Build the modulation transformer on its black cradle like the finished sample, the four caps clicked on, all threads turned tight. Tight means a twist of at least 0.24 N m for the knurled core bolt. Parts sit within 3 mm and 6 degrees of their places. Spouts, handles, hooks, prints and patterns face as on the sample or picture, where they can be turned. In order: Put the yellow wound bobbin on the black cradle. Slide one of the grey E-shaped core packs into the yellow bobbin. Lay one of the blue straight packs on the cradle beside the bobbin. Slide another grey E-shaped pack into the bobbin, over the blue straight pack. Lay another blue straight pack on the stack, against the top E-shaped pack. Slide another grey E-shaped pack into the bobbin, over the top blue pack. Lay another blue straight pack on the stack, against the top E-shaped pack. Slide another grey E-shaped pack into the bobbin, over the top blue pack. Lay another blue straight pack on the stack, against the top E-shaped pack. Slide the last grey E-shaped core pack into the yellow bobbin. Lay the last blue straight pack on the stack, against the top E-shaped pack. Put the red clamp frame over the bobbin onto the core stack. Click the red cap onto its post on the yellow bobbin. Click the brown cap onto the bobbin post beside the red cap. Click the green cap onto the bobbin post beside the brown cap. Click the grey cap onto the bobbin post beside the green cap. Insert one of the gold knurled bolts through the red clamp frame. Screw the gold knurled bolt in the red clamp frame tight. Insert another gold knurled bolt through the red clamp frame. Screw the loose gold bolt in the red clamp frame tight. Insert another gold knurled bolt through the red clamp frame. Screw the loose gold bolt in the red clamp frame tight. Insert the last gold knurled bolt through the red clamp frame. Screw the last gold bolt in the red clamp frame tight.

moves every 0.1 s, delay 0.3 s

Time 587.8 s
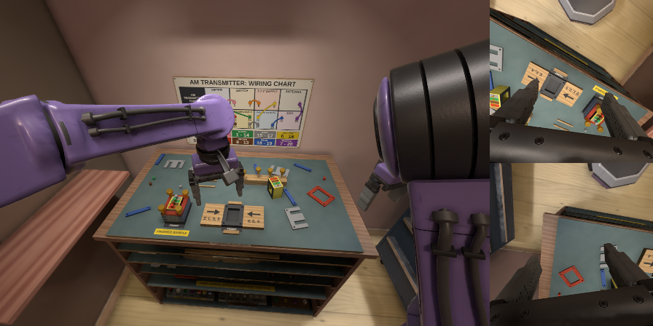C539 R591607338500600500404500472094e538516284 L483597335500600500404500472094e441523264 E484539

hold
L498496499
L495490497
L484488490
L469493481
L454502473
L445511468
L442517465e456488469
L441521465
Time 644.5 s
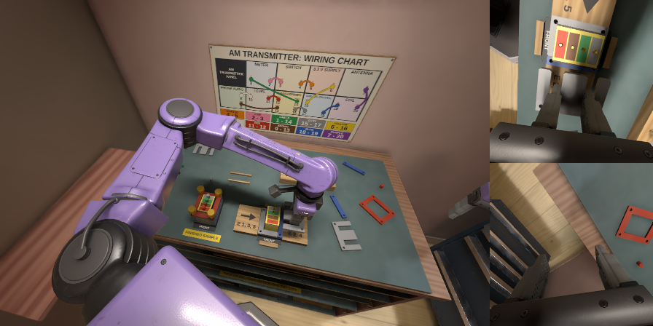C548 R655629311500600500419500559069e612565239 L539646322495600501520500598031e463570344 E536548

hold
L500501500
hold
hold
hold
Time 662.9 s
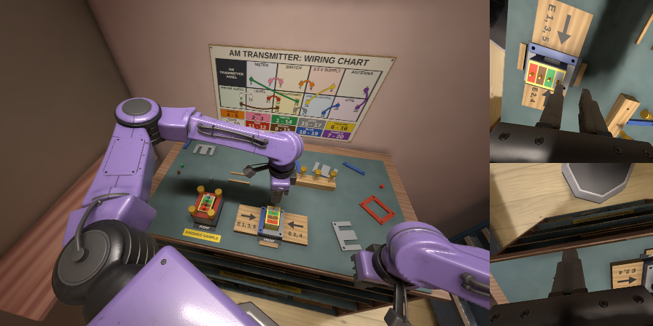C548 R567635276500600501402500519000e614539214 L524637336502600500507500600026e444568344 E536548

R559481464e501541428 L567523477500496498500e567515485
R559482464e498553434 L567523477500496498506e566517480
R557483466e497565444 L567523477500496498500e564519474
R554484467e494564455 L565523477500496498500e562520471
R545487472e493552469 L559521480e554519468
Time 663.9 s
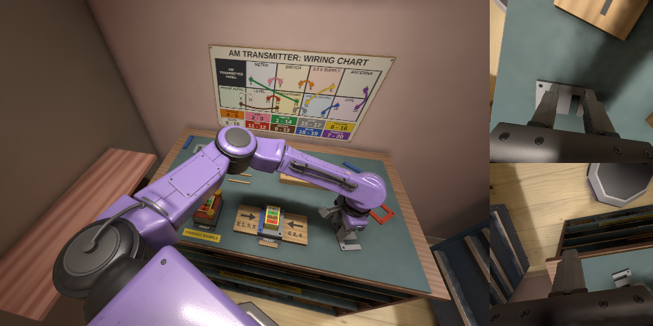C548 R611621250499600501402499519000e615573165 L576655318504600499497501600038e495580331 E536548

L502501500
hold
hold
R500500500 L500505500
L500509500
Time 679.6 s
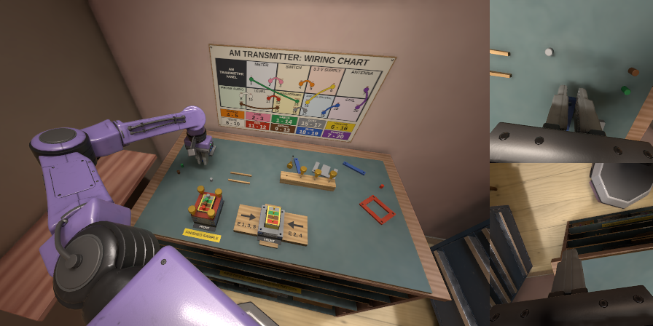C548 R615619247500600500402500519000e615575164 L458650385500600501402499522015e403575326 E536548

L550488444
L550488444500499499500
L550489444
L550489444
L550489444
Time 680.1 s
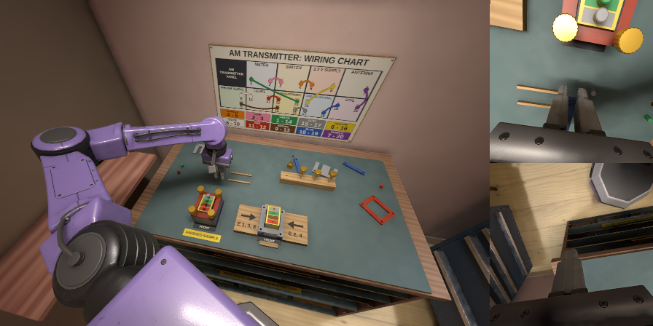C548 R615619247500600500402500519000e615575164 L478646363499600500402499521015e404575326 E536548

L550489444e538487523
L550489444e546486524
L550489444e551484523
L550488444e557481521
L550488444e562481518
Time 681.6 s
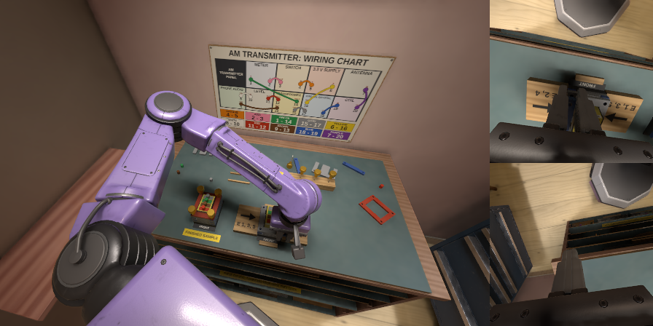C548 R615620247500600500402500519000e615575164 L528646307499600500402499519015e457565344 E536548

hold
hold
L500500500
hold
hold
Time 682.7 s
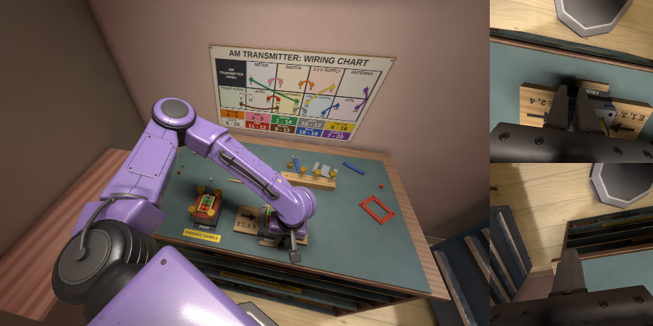C548 R615620247500600500402500519000e615575164 L528654307500600500402500519015e458569344 E536548

hold
hold
L500500500500500500510
L500500500500500500507
hold
hold
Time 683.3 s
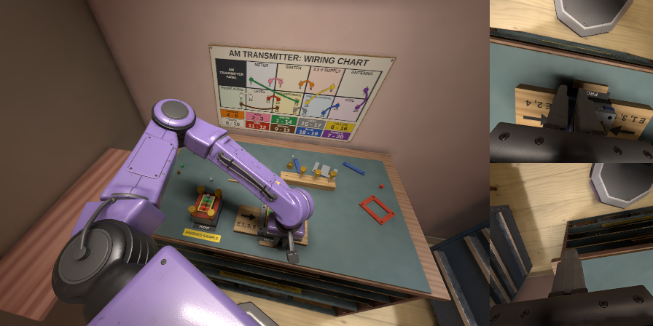C548 R615620247500600500402500519000e615575164 L527656308500600500402500519015e458570344 E536548

L499500498
L499500496
L498500493
L498500491
L499500492
hold
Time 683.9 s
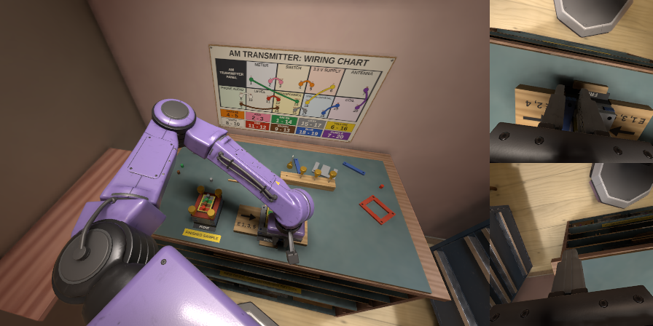C548 R615620247500600500402500519000e615575164 L527656307500600500402500519022e458570344 E536548

L500500498
hold
L499500500500500500478
hold
hold
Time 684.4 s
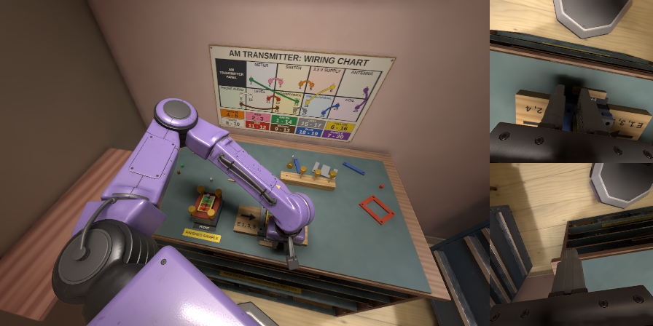C548 R615620247500600500402500519000e615575164 L527656305500600500402500519022e459569344 E536548

hold
L500500501
L501500504
L502500506e496504501
L502500508
L502500508
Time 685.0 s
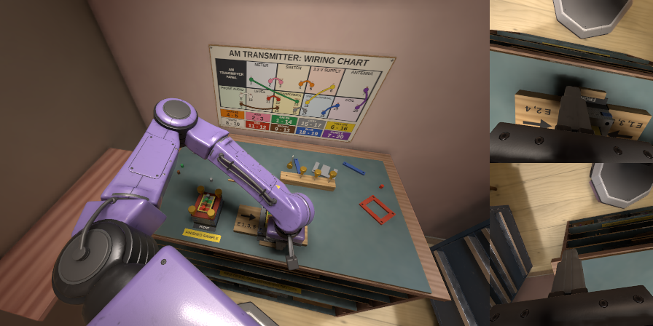C548 R615620247500600500402500519000e615575164 L526656305500600500402500519000e459569344 E536548

L501500507
L501500505
hold
hold
hold
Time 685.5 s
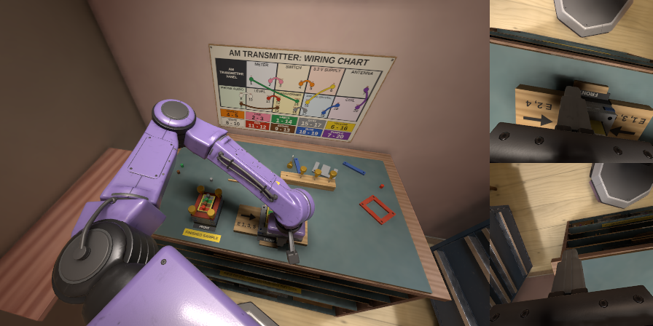C548 R615619247500600500402500519000e615575163 L527655307500600500402500519000e458570344 E536548

L499492497
L498483494
L498465494e494480498
L497452498e488475497
L490449514e471475497
L480457530e457483496
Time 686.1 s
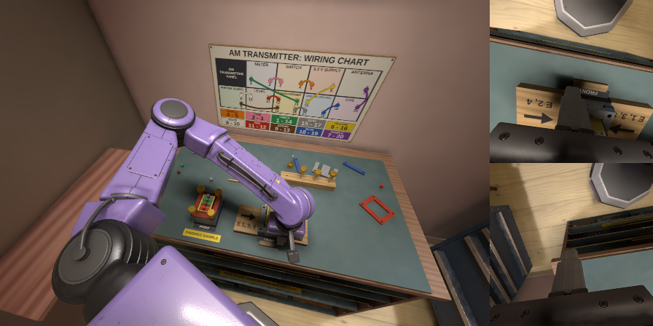C548 R615619247500600500402500519000e615575163 L527654307500600500402500519000e458569344 E536548

L469475545e445496495
L462492554499500500512e439508493
L459505559e439518491
L458511561499500501500
L458514562
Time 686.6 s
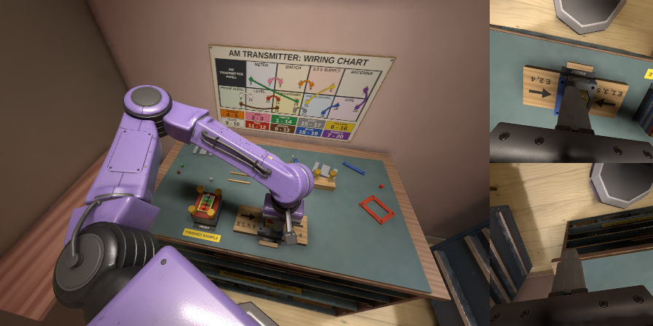C548 R615620247500600500402500519000e615575164 L522637314500600500402500519000e446561343 E536548

L458514562499499501506
L458514562
L458514562
L458514561500500501500e473515487
L458514561500500501507e480512489
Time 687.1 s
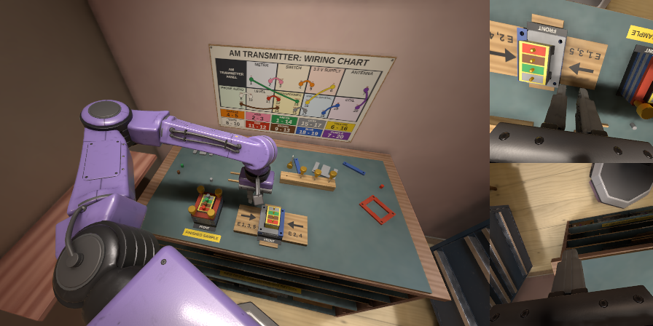C548 R615620247500600501402500519000e615575164 L506640337500600498402500519018e424568338 E536548

L458514561e486510492
L458514561e490506494
L459513561500500500500e495504497
L459513561500500500507e499505500
L458513561
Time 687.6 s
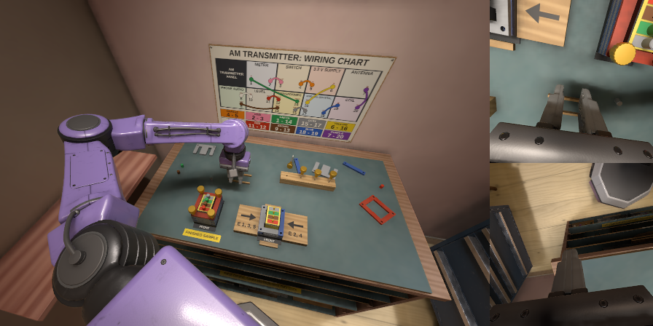C548 R615620247500600500402500519000e615575163 L490645362500600497402500519025e414572333 E536548

L458513562500499501500
L459513561
L460513561499500501506
L460513561
L460513560500500500500
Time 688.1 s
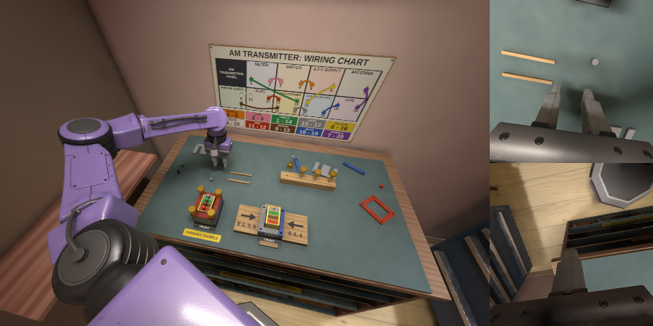C548 R615619247500600500402500519000e615575164 L475650383500600496402501519032e413574333 E536548

L464511555e537515516
L470510547
L479507534
L487505522
L494502512
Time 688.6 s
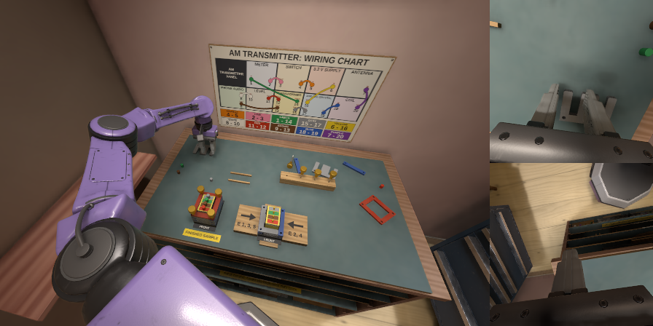C548 R615619247500600500402500519000e615575163 L457656410499600495402500518038e425577339 E536548

L498501506500500501500
hold
hold
L500500500
hold
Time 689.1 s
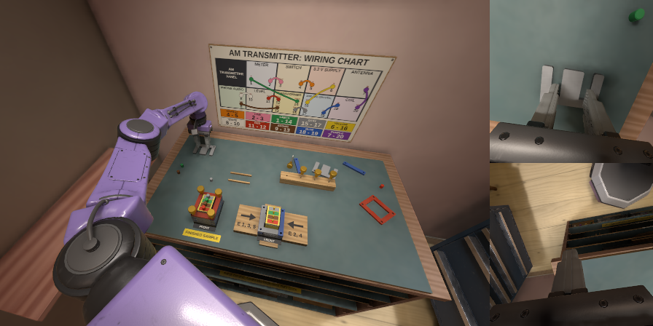C548 R615619247500600500402500519000e615575163 L451657419499600495402500518038e435581342 E536548

hold
hold
L500505500500499500500
L501509500
L501514499
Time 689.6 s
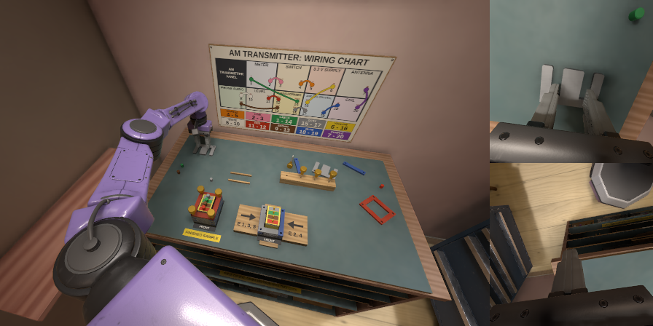C548 R615619247500600500402500519000e615575164 L451658419499600495402500518038e435582342 E536548

L501515499
L500513499
L500510500
L500505500
hold
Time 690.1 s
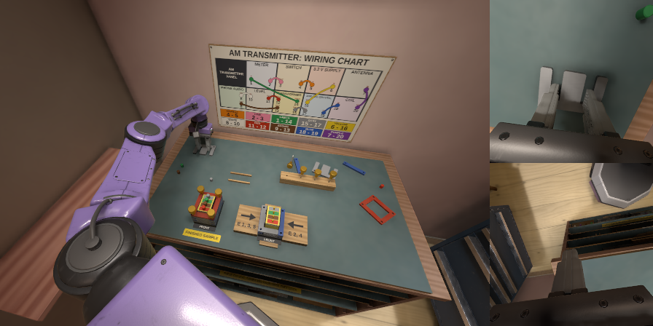C548 R615619247500600500402500519000e615575163 L451662419499600495402500518038e437583342 E536548

hold
L500500500500499500462
hold
hold
hold
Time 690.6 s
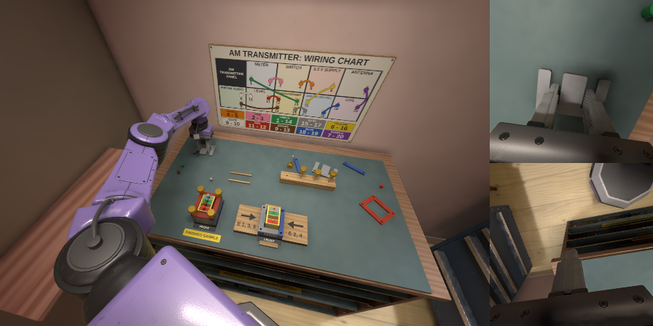C548 R615619247500600500402500519000e615575164 L451664419499600495402500517038e438585343 E536548

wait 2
L502492497
L506484493500501500500
L516476481500506499500
L527473469500512499500
L538474456500519499500e460479488
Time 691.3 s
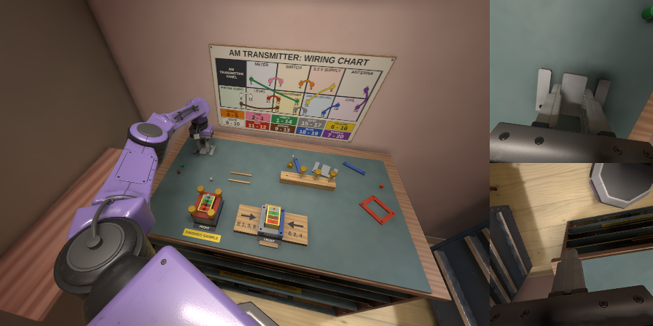C548 R615619247500600500402500519000e615575163 L452663418499600495401500517031e438584342 E536548

L545478449500523500500e466486487
L548482445500526500500
L550484445500527500500
L550485444500528500500
L550485444499528500500
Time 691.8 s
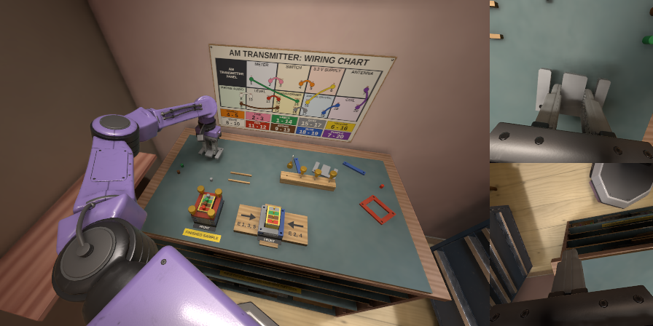C548 R615619247500600500402500519000e615575164 L462655407498600495405500533031e424576339 E536548

L549485444499528500500e500496500
L550485444499527500500
L550485445500527500500
L550486445500527500500
L550485445500528500500
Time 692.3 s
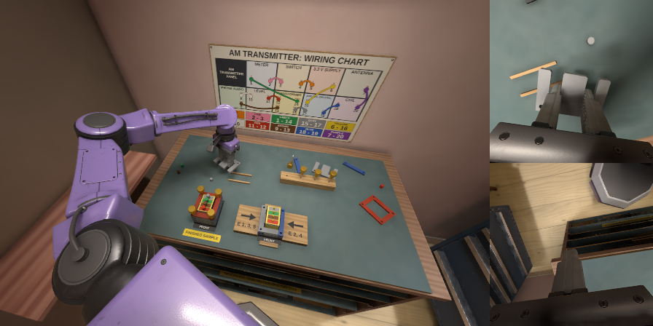C548 R615619247500600500402500519000e615575163 L483649383496600497426500568031e419573337 E536548

L550486444499528500500e525495510
L549485444499528500500
L549486445499527499500
L549486445499527499500
L549486445500527499500e543491509
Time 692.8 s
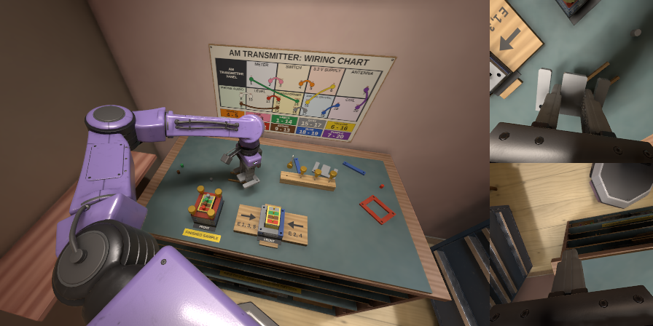C548 R615619247500600500402500519000e615575163 L503643361495600498457499590031e426570339 E536548

L549485444500527500500e546493508
L549487445500527500500
L548493446500527500500
L546504448500525500500
L537522458500518500500e548510499
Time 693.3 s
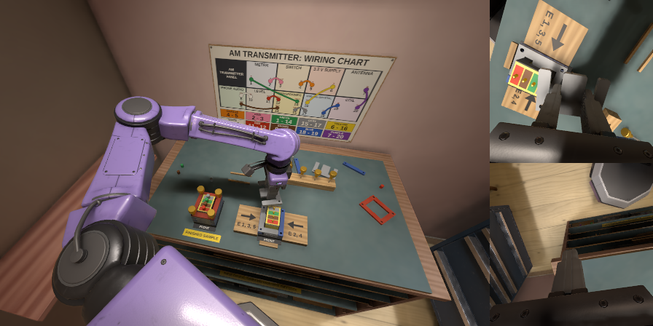C548 R615620247500600500402500519000e615575163 L522638340495600500493500600031e441568343 E536548

L526536470e536520499
L514539484e520525500
L505533494499501499500e510520500
L501522499
L499513500
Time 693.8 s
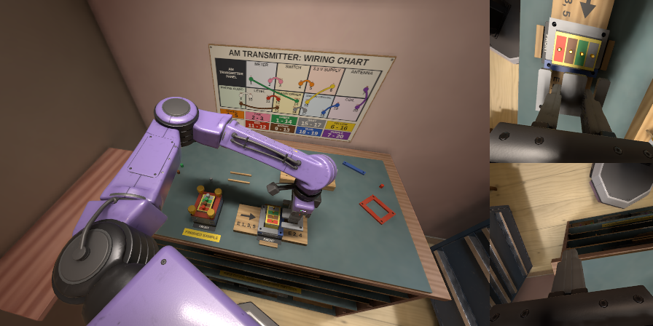C548 R615619247500600500402500519000e615575164 L538644322494600501520500598031e461568344 E536548

hold
hold
hold
hold
L497500501
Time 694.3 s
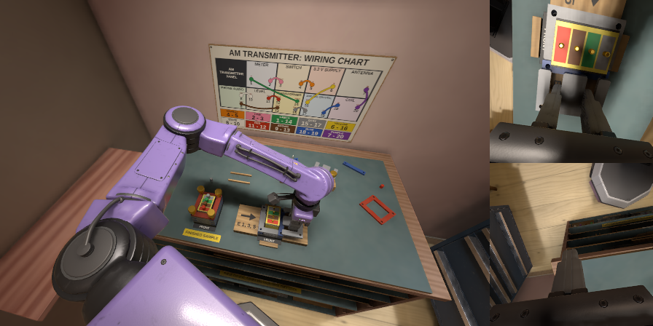C548 R615619247500600500402500519000e615575163 L539652321495600501520500598031e464574344 E536548

L494502502501500500500
L491502502
L489502502
L488500503
L487500503
L488499502
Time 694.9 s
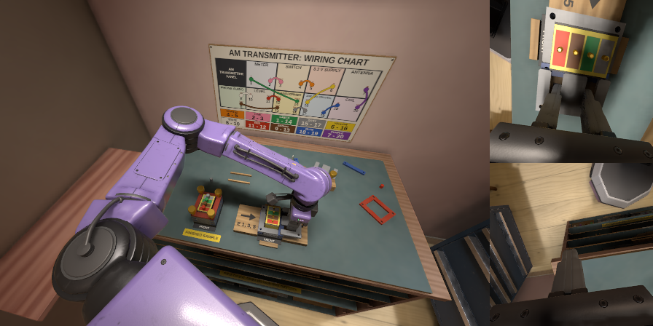C548 R615619247500600500402500519000e615575163 L537652322495600501520500598031e462574344 E536548

L489500502
L491500501
L494500501
L496500501
hold
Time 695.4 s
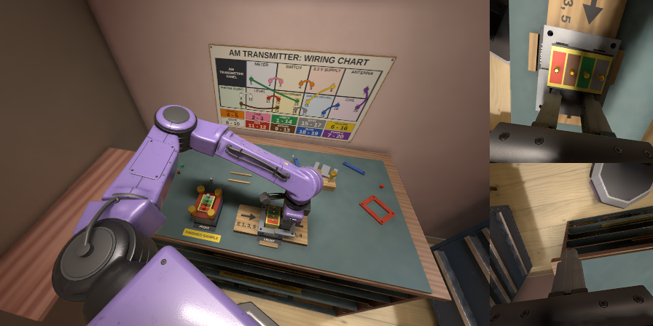C548 R615619247500600500402500519000e615575163 L533653323495600501520500598031e458574344 E536548

hold
hold
L499501500500500500510
L499501500500500500506
hold
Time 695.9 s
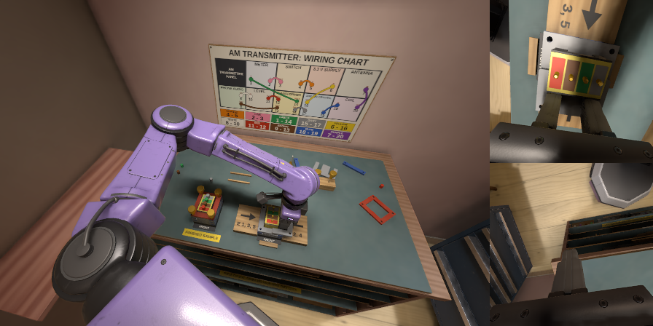C548 R615620247500600500402500519000e615575164 L531653323495600501520500598031e456574344 E536548

hold
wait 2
L499495500e499501500
L498491500
L498489500
L500491500500500500487
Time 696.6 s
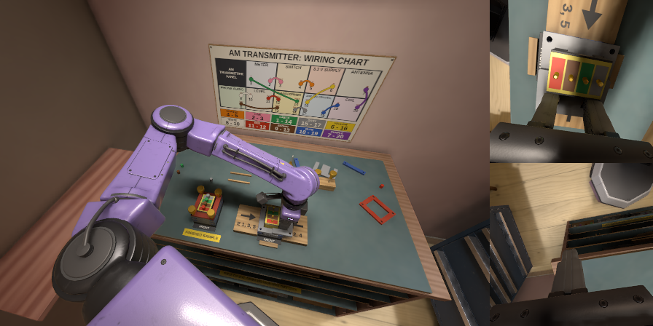C548 R615619247500600500402500519000e615575164 L531653323496600501520500598037e456574344 E536548

L507494499
L516497497500500499484
L528498494499500497500
L535500492499500496493e527504497
L532500493499500496500e523505497
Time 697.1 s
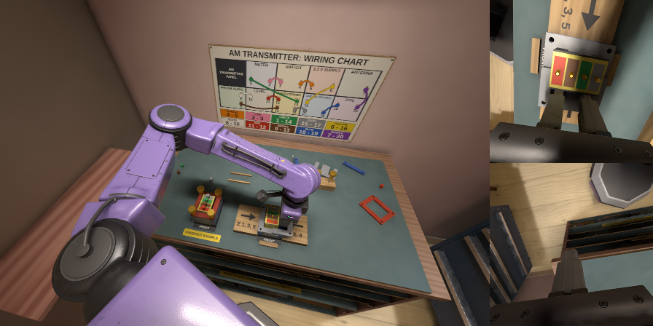C548 R615620247500600500402500519000e615575164 L532650323496600501520500598024e456573345 E536548

L523501495e516507498
L512504498e508507499
L504508499e505506499
L501510500
L499509500
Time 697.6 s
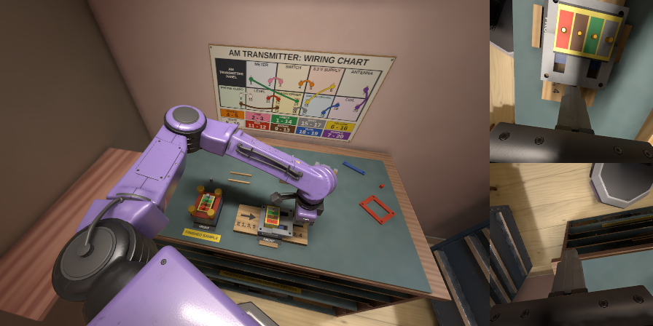C548 R615619247500600500402500519000e615575164 L543650321499600500520500598000e465574344 E536548

L497505501
L492502501
L489501502
L487500502
L487500503
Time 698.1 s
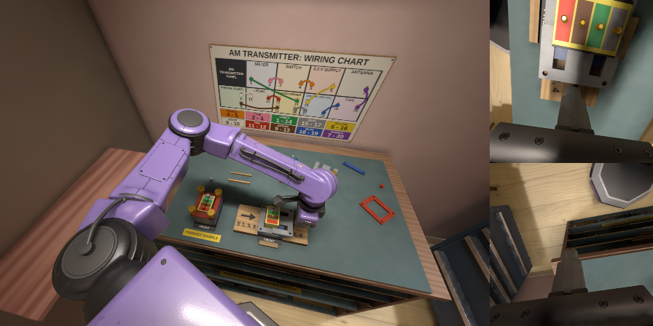C548 R615619247500600500402500519000e615575164 L544653320500600500520500598000e466575343 E536548

L488500502
L488500503
L489500502
L490500502
L492500502
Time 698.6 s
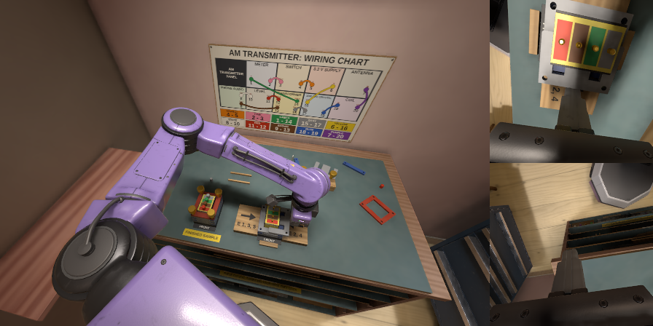C548 R615619247500600500402500519000e615575164 L540653321500600500520500598000e462575344 E536548

hold
hold
hold
hold
L502494499e501501500
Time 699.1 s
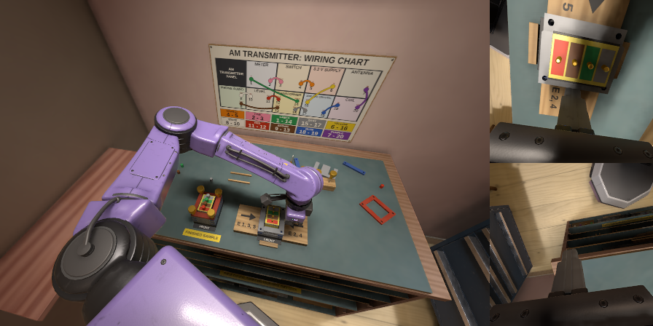C548 R615619247500600500402500519000e615575164 L536653322500600500520500598000e458574344 E536548

L505488499
L506475499
L505464499
L503453499e495475499
L501449499e495475498
L500454500
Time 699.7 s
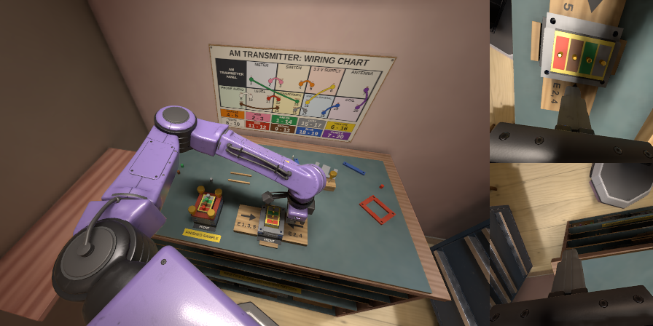C548 R615620247500600500402500519000e615575163 L537649322500600500520500598000e458574344 E536548

L500463500
L500477500
hold
hold
hold
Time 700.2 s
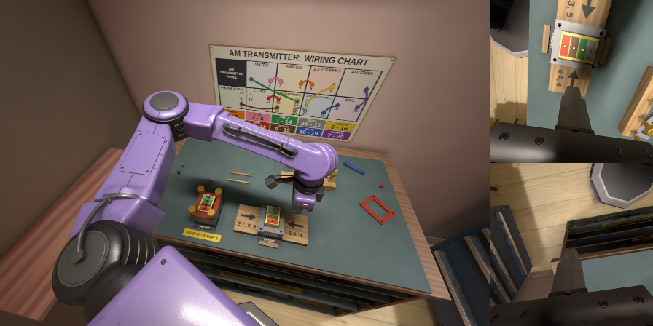C548 R615619247500600500402500519000e615575164 L537632322500600500520500598000e457565344 E536548

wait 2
B500500505
B500500514
B500500526
L498500501 B500500537
R499499502 B500500547
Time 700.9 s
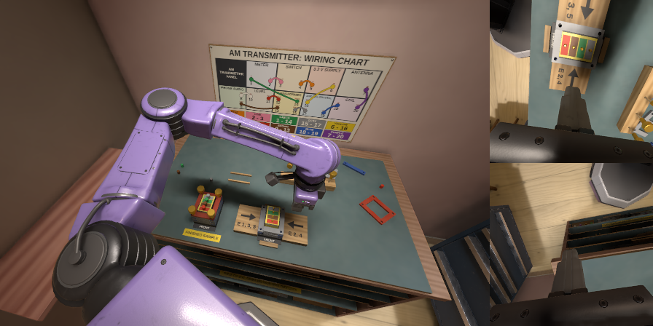C548 R615619247500600500402500519000e615575164 L537629322500600500520500598000e457563343 E536548

B500500556
B500500564
L499500500 B500500572
R499500501 B500500578
R499500501500499500500 B500500582
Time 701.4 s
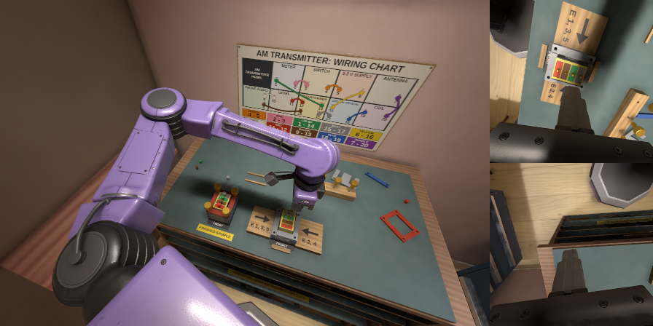C548 R615619247500600501402500519000e616574166 L537629322500600500520500598000e454563343 E536548

B500500584
L499500500 B500500586
B500500587
L499500500500499500500 B500500587
B500500584
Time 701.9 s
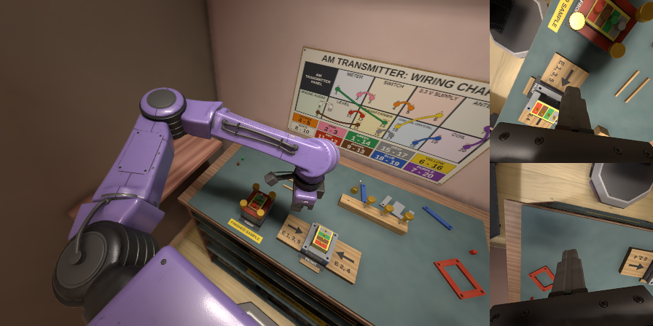C548 R615619248500600500402500519000e615574164 L537629322500600500520500598000e456563343 E536548

L500500500 B500500580
B500500574
B500500568
B500500560
R500500499 B500500551
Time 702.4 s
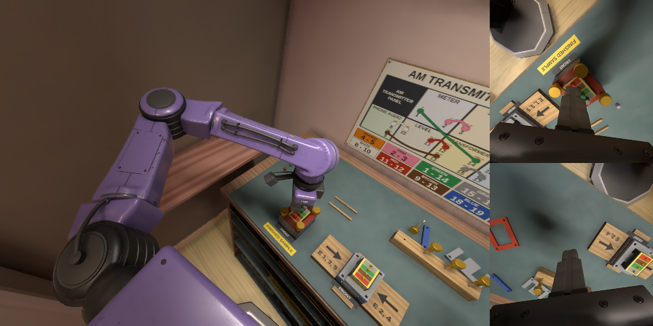C548 R615619248500600500402500519000e617574167 L537629322500600500519500598000e453563342 E536548

B500500541
L501500499500501500500 B500500531
R501500499 B500500520
R501500498500501500500 B500500509
L501499499
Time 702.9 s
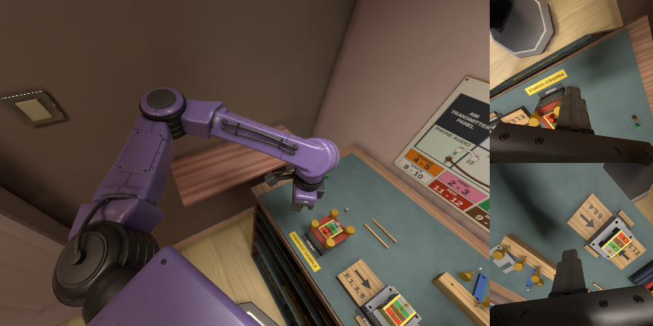C548 R615619247500600500402500519000e616574164 L537629322500600500519500598000e457563343 E536548

hold
hold
hold
hold
E495500
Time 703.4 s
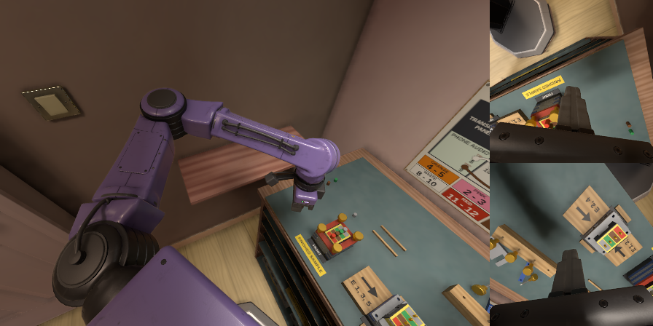C548 R615619247500600500402500519000e615575164 L537629322500600500520500598000e457563343 E536548

E477500
E448500
E414500
E382500
E357500
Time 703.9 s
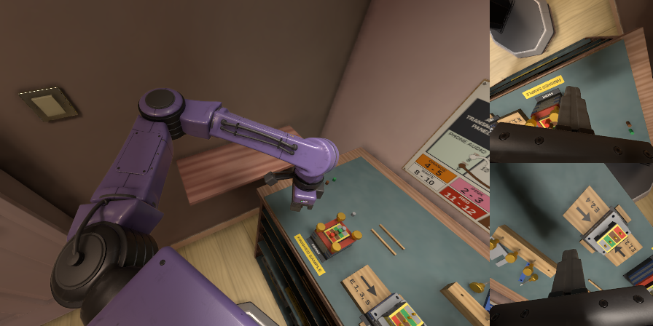C548 R615619249500600500402500518000e617575166 L535629322500600500518500598000e455563342 E535548

E341500
E336500
E341500
E356500
E381500
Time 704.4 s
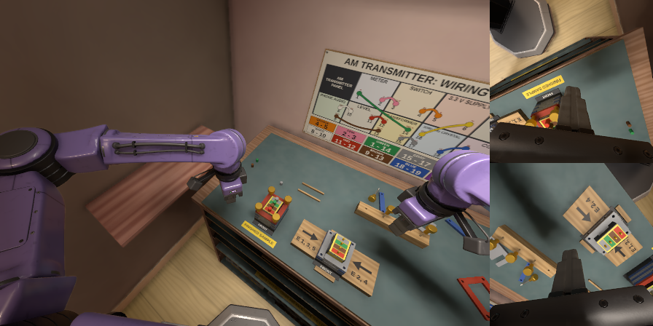C548 R593619301500600500405500470000e634575228 L489629329500600500470500595000e408563309 E507548

E414500
hold
hold
hold
hold
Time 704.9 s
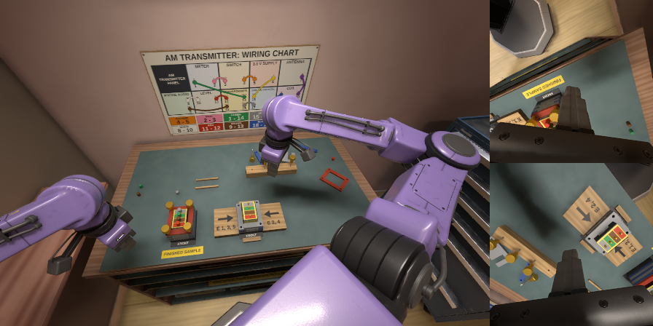C548 R516619347500600500455500411000e596575325 L423629292500600500411500545000e381563221 E461548

hold
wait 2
R499494504
R497490510500501500500
R493495526500505500500
R489507541500509500510e485476510
